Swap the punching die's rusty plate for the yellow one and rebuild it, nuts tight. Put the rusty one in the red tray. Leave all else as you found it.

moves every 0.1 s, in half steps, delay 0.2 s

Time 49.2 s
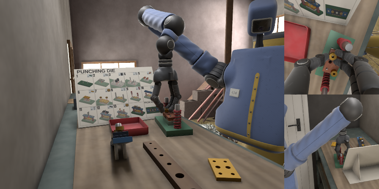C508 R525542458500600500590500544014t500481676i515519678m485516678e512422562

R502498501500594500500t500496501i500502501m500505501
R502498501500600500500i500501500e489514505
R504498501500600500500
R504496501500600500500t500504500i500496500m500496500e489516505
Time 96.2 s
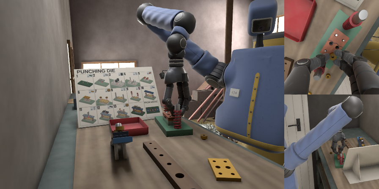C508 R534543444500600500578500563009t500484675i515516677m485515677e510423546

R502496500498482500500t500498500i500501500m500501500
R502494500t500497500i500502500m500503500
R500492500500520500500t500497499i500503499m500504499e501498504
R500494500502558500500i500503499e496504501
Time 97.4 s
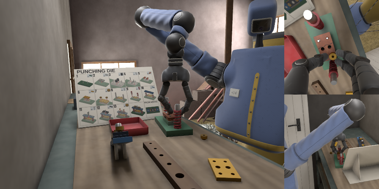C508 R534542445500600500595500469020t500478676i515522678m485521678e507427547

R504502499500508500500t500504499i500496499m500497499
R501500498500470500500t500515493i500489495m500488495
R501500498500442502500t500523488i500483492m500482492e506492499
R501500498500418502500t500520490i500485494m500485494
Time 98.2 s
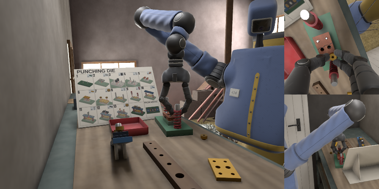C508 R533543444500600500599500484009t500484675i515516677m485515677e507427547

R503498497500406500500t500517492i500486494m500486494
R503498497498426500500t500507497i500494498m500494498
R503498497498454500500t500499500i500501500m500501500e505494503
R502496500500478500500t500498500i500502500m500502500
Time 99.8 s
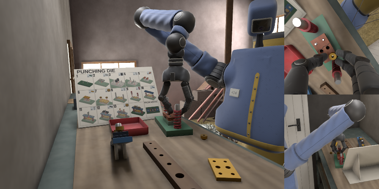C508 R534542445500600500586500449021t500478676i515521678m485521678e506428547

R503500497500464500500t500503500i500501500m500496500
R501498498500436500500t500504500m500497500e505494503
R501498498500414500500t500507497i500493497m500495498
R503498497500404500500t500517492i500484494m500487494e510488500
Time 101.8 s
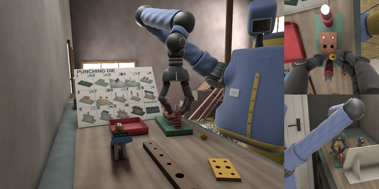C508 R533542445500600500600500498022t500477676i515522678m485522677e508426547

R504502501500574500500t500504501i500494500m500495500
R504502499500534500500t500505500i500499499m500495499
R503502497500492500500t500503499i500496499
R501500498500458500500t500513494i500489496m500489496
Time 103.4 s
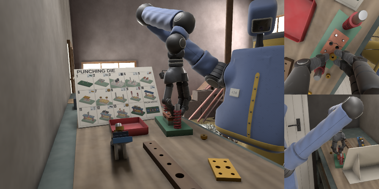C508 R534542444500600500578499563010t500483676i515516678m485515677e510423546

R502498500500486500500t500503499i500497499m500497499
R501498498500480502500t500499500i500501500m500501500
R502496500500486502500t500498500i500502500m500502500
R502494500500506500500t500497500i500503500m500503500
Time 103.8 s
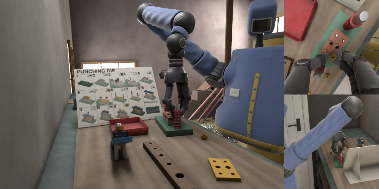C508 R534542444501600500575499566011t500482676i515517678m485516678e511423546

R502494500500544500500t500496500i500504500m500505500
R500496502500576500500t500495500i500505500m500506500e489514507
R502496501500592500500
R502496501500598500500i500502500e487516505
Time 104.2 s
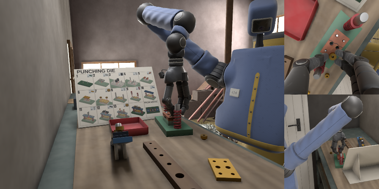C508 R534542444500600500580500560019t500479676i515520678m485520678e510423546

R502498501500600500500m500501500
R502500501500600500500t500502500i500497500m500497500e484518502
R502500501502600500500t500504500i500495500m500495500
R504500501502596500500i500495500m500495500e488516501
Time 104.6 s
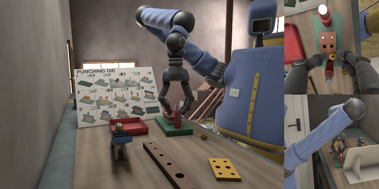C508 R533542444500600500600500494026t500475676i515524678m485524678e508426547

R504502501500566500500t500504500i500495500m500495500
R504500501t500504500i500499500m500495500
R502500500500484500500t500504500i500501500
R501500498500452500500t500502499i500497499m500498499
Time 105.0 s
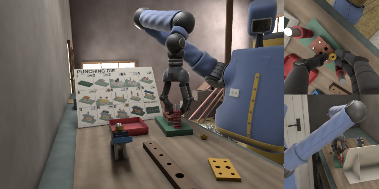C508 R534542445500600500577500436018t500479676i515519678m485519678e506429547

R501498498500426500500t500511495i500488496m500491496e508490498
R503498497500408502500t500520490i500480492m500484493
R503498497500402502500t500524488i500478491m500481492
R503496497500400500500m500482492e511486502
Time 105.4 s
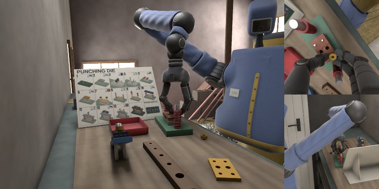C508 R533542445500600500592500460012t500482676i515518678m485516678e506428547

R503496497500400500500t500524488i500480491m500482492
R503496497498402500500e513486501
R503496497498416500500t500513494i500489496m500490496
R502496500499442502500t500501500i500499500m500499500
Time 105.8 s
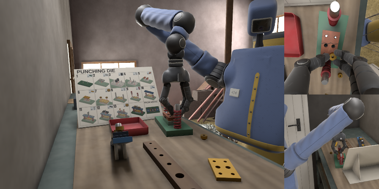C508 R534543444500600500595500531009t500484675i515516677m485514677e509425546

R502496500500468502500t500499500i500501500m500501500
R502494500t500497500i500502500m500502500
R500494500500514500500t500497499i500503499m500503499
R500494500500552500500t500497500i500503500m500504500e494508508
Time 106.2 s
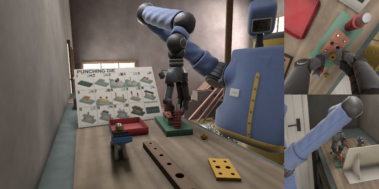C508 R534542444500600500572500570012t500482676i515517678m485515677e511423546

R500496502500580500500t500498500i500503500
R502496501500594500500e486516503
R502498501500600500500i500501500m500500499
R502498501500600500500e486518501
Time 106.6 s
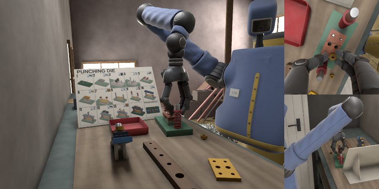C508 R534542444500600500590500544019t500479675i515520678m485520677e510424547

R504500501502600500500t500501502i500497501m500498501
R504498501502600500500t500502501i500496500e488516501
R504500501500592500500i500496500
R504500501500558500500t500505500i500499500m500496500
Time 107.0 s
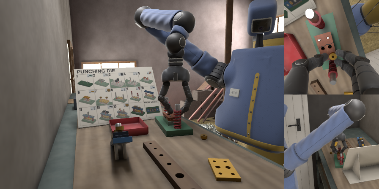C508 R533542445500600500596500473019t500479675i515521678m485520677e507427547

R502502501500518500500t500507498i500494498m500495498
R501500498500478500500t500517493i500487495m500487495e502496501
R501500498500446500500t500518492i500484494m500486494
R503498497500422500500t500518492i500484494m500486495
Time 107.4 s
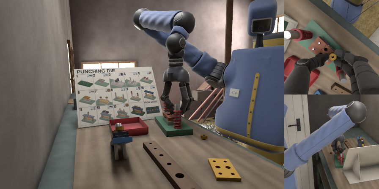C508 R534542445500600500576500435013t500482676i515518678m485517678e505429547

R503498495500406500500t500521490i500482493m500484494e508488500
R503498495500400502500t500522489i500481492m500483493
R503498497499400502500i500482493m500484494
R503498497498400500500t500521490i500483493m500485494e513488501
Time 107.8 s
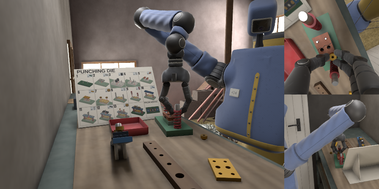C508 R533542444501600500598499481009t500484676i515516677m485515677e507427547

R503498497500404500500t500519491i500484494m500486495
R503498497500422502500t500509496i500492497m500493497
R503498497500448500500t500499500i500500501m500499500
R502496500498472500500t500498500i500501500m500501500
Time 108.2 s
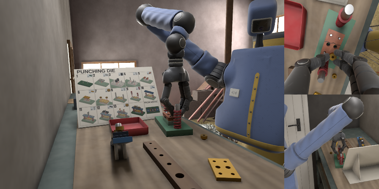C508 R534542444500600500587500550009t500484675i515516677m485515677e510423546

R502496500t500498500i500503500m500503500
R502496500500522500500t500497500i500503500m500504500e500500502
R500496500500560500500t500495500i500505500m500506500
R500496500500584500500i500505500m500507500
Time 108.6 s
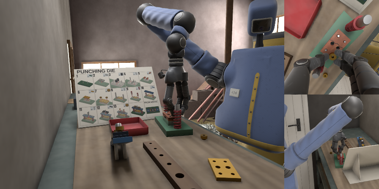C508 R534542444500600500571500571014t500481676i515518678m485517678e510423547

R502498501500596500500m500504500e484518502
R503498503502600500500t500498500
R503498503502600500500e488516501
R502498501500600500500t500503500i500496500m500496500
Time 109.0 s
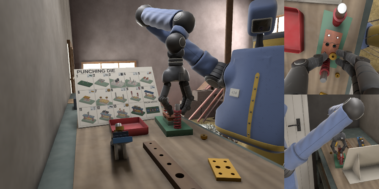C508 R533542444500600500597500524024t500476676i515523678m485523678e509425547

R504498501500600500500e488518503
R504500501502588500500i500496500
R504500501502550500500t500503500i500496500m500496500
R504500499500508500500t500503501i500496501m500496501
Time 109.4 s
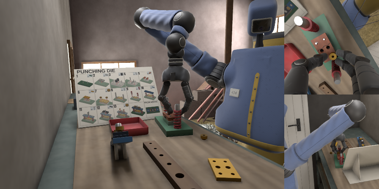C508 R533542445500600500588500453021t500478676i515521678m485521678e506428548

R502500500500470500500t500503501i500496501
R501500498500442500500t500500501i500500499m500497500e504492501
R501500498500418500500t500507497i500493497m500495498
R501498498500404502500t500516492i500486493m500488494
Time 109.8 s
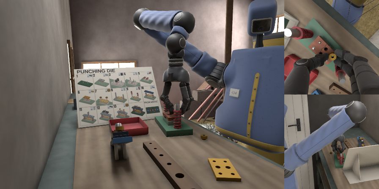C508 R534542445500600500581500442015t500480677i515518679m485517678e505429547

R501498498499400502500t500522490i500481493m500484493e511488502
R503498495498400500500t500521490i500481493m500484493
R503496497500402500500t500524488i500479491m500481492e513484501
R503496497500406500500m500482492
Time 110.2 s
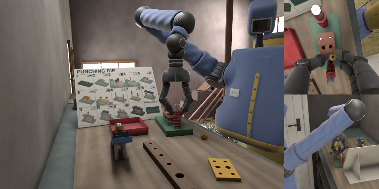C508 R533543444500600500600500503011t500483675i515517677m485515677e508426547

R503496497500436502500t500523489i500481492
Rm500483493
Rt500521490i500482493
R502496500498500500500t500516493i500486495m500488496
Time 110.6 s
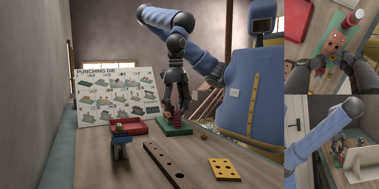C508 R534542444500600500579499561009t500483675i515516677m485515677e510423546

Rt500515494i500487496m500489496
Rt500513495i500489496m500490497
R501498498500490500500t500506498i500495498m500496498
R501498498500480500500t500500499i500500499m500500499
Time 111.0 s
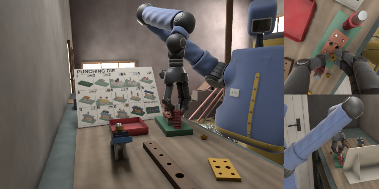C508 R534542444500600500578500562010t500483676i515516678m485515677e510423547

R501496498500482500500t500498500i500501500m500501500
R502494500500494502500t500497500i500502500m500502500
R502494500500528502500t500496500i500503500m500503500e501500504
R502496501500566500500m500503500
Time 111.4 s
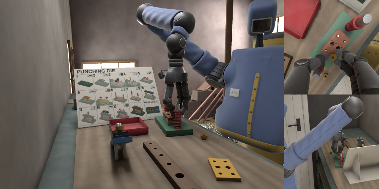C508 R534542444500600500572500570014t500481676i515518678m485517677e510423546

R502496501500588500500i500503499m500503499e487514505
R500498502500596500500t500499500i500502500m500503500
R502498501500600500500t500498500i500502500m500503500e486516503
R502500501502600500500t500498501
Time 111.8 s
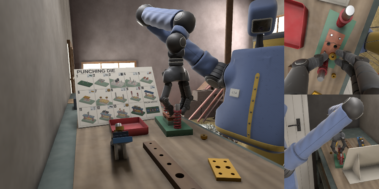C508 R534542444500600500593500537021t500477676i515521678m485520678e509424547

R505498503502600500500t500503501i500496501m500497501e486516501
R505500503500600500500
R504500501500580500500t500505500e489514505
R504500499500542500500t500505500i500494500m500495500
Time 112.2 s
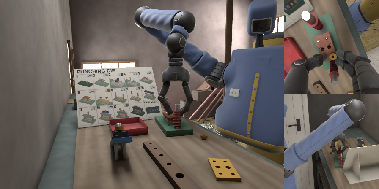C508 R533542445500600500594500466024t500476677i515522678m485523678e507427547

R502500500500500500500t500505498i500496498m500496498
R501500498500464500500t500515494i500488495m500489496
R501500498500436500500t500518491i500486493m500487494e504494501
R501498498500414500500i500485494m500488495
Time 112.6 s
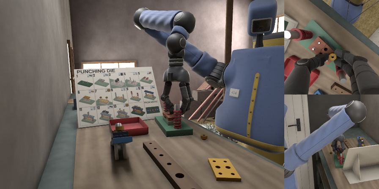C508 R534542445500600500577500436014t500481677i515518679m485518678e506429547

R503496495500404500500t500520490i500483493m500486494
R503496495500400502500t500524488i500480492m500483493e512486499
R503496497499400502500t500526487i500478491m500481492
R505496497498402500500t500526487i500477490e513484501
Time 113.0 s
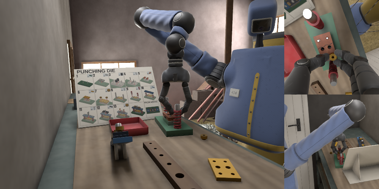C508 R533542444500600500599500488011t500483675i515517677m485516677e507427547

R503496497500408500500t500520490i500483493m500485494
R503496497500432502500t500507497i500494498m500495498
R503496497500458500500t500499500i500501500m500501500
R502496500498480500500t500498500i500502500m500503500
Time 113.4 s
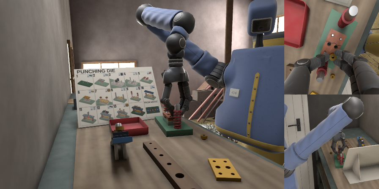C508 R534542444500600500583500555010t500483675i515517677m485515677e510423546

R502494500498500500500t500497500i500503500m500503500
R502494500500536500500t500497500i500503500m500503500e499504504
R502496501500572500500i500503500m500503500
R500498502500592500500
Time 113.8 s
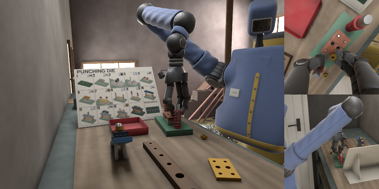C508 R534542444500600500572500569016t500480676i515520678m485519677e510423547

R500498502502598500500t500498500m500502500e484516502
R502498501502600500500t500498500i500501500m500502500
R504498501500600500500t500499501i500499500m500501501e488514501
R503500503500600500500t500503501i500495500m500497501
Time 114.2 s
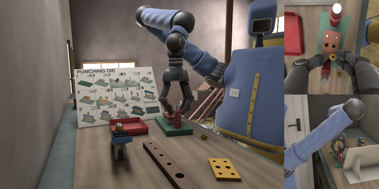C508 R533542444500600500599500516021t500478676i515522678m485521677e508426547

R503498503502598500500
R504500501502574500500t500505500i500495500m500495500e490514500
R504500499500536500500t500505500i500501500m500495500
R503500497500492500500t500503499i500498499m500497499
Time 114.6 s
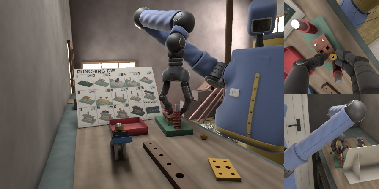C508 R534542445500600500585500447018t500479677i515519678m485520678e506429547

R501500498500456500500t500514494i500489496m500489496
R501500498500430500500t500523489i500481493m500483493e506492501
R501498498500412502500t500524488i500480492m500483492
R503496495500402502500t500522489i500482493e510486500
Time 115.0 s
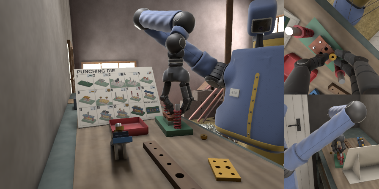C508 R534542445500600500584500445012t500482676i515518677m485517678e505429547

R503498495500400500500t500522489i500482493m500483493
R503496497498400500500m500484494e511486503
R503496497498402500500
R503498497499412502500t500514494i500488496m500489496
